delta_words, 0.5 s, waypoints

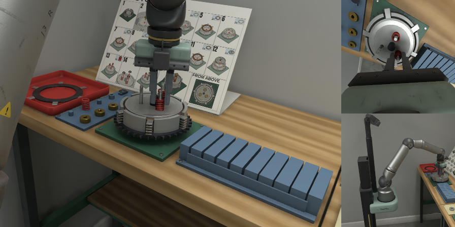R -2 283 672, 0 100 0, 100 0 -7, 19. Camera 372, 3 43 90, 100 -7 0

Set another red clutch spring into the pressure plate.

R right 0 tipaway 0 open 10
